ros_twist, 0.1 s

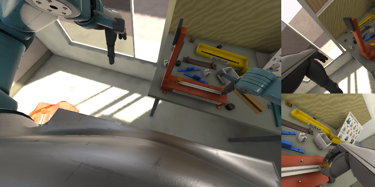R 459 -351 883, 0 0 -100, 71 -70 0, 17, tips 14 28 125, 24 59 125, 6 61 125. L 387 158 1107, 0 0 -100, -100 0 0, 96, tips 15 12 123, 21 -106 124, 4 -106 125. Base. Camera 121 15 1359, 42 10 -90, 24 -97 0

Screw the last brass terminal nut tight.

right_twist: {linear: {x: 0.000, y: 0.000, z: 0.000}, angular: {x: -0.02, y: -0.01, z: -0.94}}
right_gripper: {position: 0.003}
right_thumb: {thumb_x: 0.000, thumb_y: 0.000, thumb_z: 0.000}
right_index: {index_x: 0.000, index_y: 0.000, index_z: 0.000}
right_middle: {middle_x: 0.000, middle_y: 0.000, middle_z: 0.000}
left_twist: {linear: {x: 0.000, y: 0.000, z: 0.000}, angular: {x: 0.00, y: 0.00, z: 0.00}}
left_gripper: {position: 0.096}
left_thumb: {thumb_x: 0.000, thumb_y: 0.000, thumb_z: 0.000}
left_index: {index_x: 0.000, index_y: 0.000, index_z: 0.000}
left_middle: {middle_x: 0.000, middle_y: 0.000, middle_z: 0.000}
cmd_vel: {linear: {x: 0.000, y: 0.000}, angular: {z: 0.00}}
